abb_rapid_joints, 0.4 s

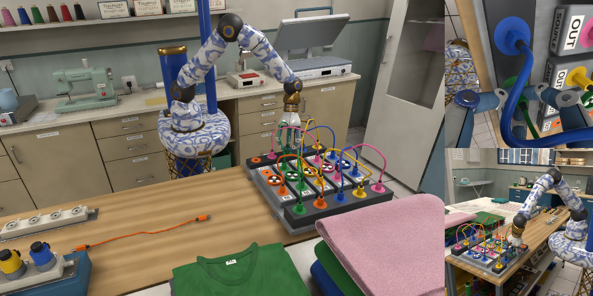R joints -51 38 14 104 -39 49 123, 352 361 68, 28 -19 -94, 80 -50 34, 9, tips 0 -12 142, 12 7 143, -11 6 143. Torso joints 584. Base. Camera 1201 -126 612, -85 21 -48, 28 96 -7
MoveAbsJ [-50.6,37.9,14.2,103.6,-39.1,49.0,122.6], vmax, fine, tool0;
g_MoveTo 9.1;
Set_thumb [0.0,-12.0,142.2];
Set_index [11.7,6.6,142.6];
Set_middle [-10.8,5.8,142.6];
Set_torso [584.4];
Set_base [0.0,0.0,0.0];

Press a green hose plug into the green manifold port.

MoveAbsJ [-47.8,39.5,15.3,103.6,-37.4,45.8,120.1], vmax, fine, tool0;
g_MoveTo 25.9;
Set_thumb [0.0,13.6,124.3];
Set_index [-21.5,-12.3,112.6];
Set_middle [22.2,-13.1,111.6];
Set_base [0.0,0.1,0.0];
